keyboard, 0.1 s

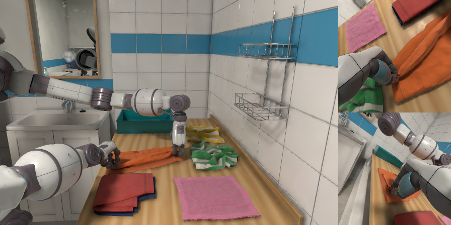R -251 506 974, 15 86 48, 26 -50 83, 0, tips 18 44 154, 26 63 154, 6 62 154. L 34 506 1112, -10 88 46, -18 -47 86, 0, tips 19 -46 154, 27 -66 155, 5 -65 153. Base. Camera 543, 0 26 96, 100 -1 0

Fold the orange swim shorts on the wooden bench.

R> r2 w2 L> r1 w1
